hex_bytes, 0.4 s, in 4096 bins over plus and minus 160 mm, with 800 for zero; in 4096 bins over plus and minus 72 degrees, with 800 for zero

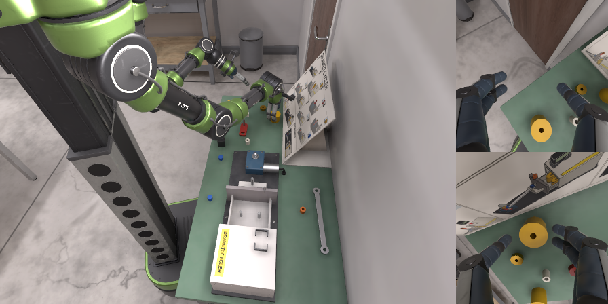R 149 858 948, 5 100 8, -41 9 -91, 65, tips 0 -42 146, 12 41 147, -12 40 147. L -7 793 1126, 44 82 38, 65 0 -76, 82, tips 0 50 146, 12 -49 147, -12 -49 147. Base. Camera 901, -6 76 64, 100 8 0

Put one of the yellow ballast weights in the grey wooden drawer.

8027F08887D17F480199B80084A8008007B98008007B98008047FF808800800800591800800800800800800800800800800800800
